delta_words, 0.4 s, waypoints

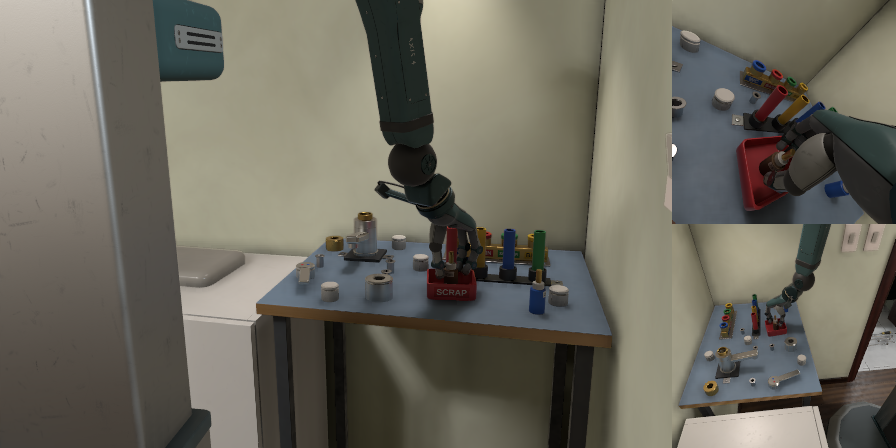R 199 335 996, -2 100 4, 84 0 55, 36, tips 16 21 124, 22 72 126, 4 71 125. Base. Camera 1231, -1 24 97, 100 3 0

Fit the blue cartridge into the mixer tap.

R up 6 open 4t499499500i499502500m500504500 B500500499
